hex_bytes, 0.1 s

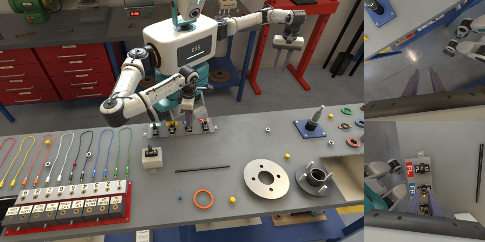R 11 736 686, 0 100 0, -14 0 -99, 23. L 495 655 986, 0 100 0, -97 0 25, 34. Base. Camera 797, -2 73 68, 100 3 0

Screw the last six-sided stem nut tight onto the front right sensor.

8008008007FD8027EDFFA800800800800800800BBD800800800
